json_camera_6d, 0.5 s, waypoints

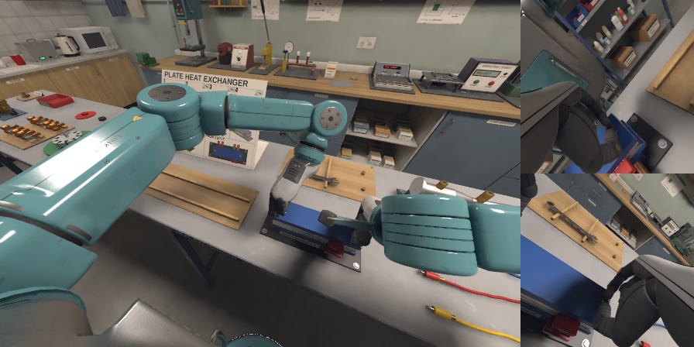R 210 130 382, 0 72 70, 55 -59 60, 2, tips 17 34 106, 19 58 109, 7 45 63. L 53 87 427, 0 72 69, 58 -56 59, 2, tips 18 -34 107, 18 -57 108, 7 -45 63. Base. Head 22 44. Camera 439, 0 -72 -69
{"right": {"position": [0.210, 0.130, 0.382], "rotation": [-0.837, -0.379, 0.395, 0.548, -0.586, 0.598], "gripper": 0.002, "thumb": [0.017, 0.034, 0.106], "index": [0.019, 0.058, 0.109], "middle": [0.007, 0.045, 0.063]}, "left": {"position": [0.053, 0.087, 0.427], "rotation": [-0.817, -0.397, 0.417, 0.576, -0.564, 0.592], "gripper": 0.002, "thumb": [0.018, -0.034, 0.107], "index": [0.018, -0.057, 0.108], "middle": [0.007, -0.045, 0.063]}, "base": [0.000, 0.000, 0.000], "head": [0.385, 0.768]}

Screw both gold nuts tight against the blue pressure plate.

{"right": {"position": [0.211, 0.130, 0.384], "rotation": [-1.000, -0.002, 0.006, 0.006, -0.693, 0.721], "gripper": 0.006, "thumb": [0.017, 0.031, 0.106], "index": [0.019, 0.061, 0.108], "middle": [0.007, 0.045, 0.063]}, "left": {"position": [0.054, 0.087, 0.428], "rotation": [-0.999, -0.025, 0.025, 0.035, -0.693, 0.720], "gripper": 0.006, "thumb": [0.018, -0.031, 0.106], "index": [0.018, -0.061, 0.108], "middle": [0.007, -0.044, 0.064]}, "base": [0.000, 0.000, 0.000], "head": [0.386, 0.768]}
